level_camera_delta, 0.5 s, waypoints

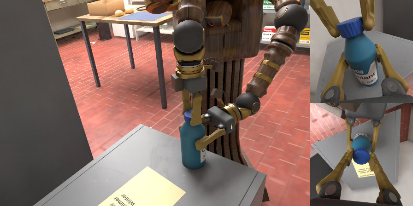R 58 365 543, 0 100 -1, 29 0 -96, 39. L 57 438 542, -88 13 -46, -46 0 89, 67. Camera 536, -6 51 86, 99 11 0

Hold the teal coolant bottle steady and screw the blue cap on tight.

R501502500500587499491 L500501499500500500494
